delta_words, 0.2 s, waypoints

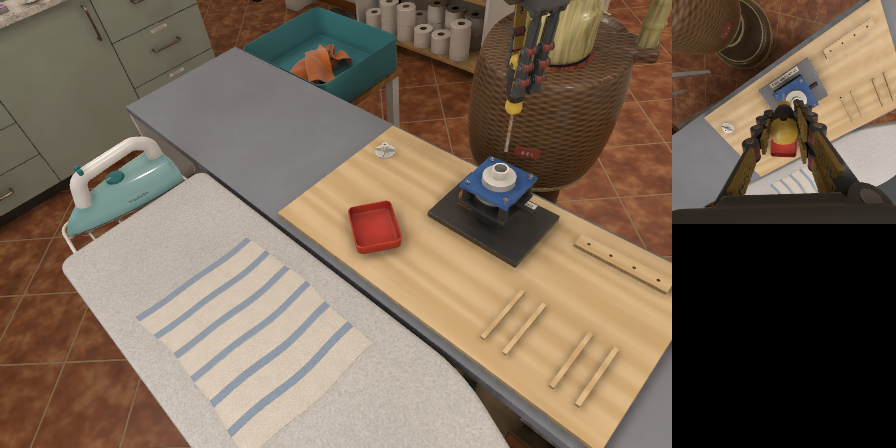R 240 443 668, 1 100 0, 24 0 -97, 31. Camera 747, -9 75 66, 99 12 0

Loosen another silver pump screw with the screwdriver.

R left 7 away 8 tipaway 1 cw 31 close 9
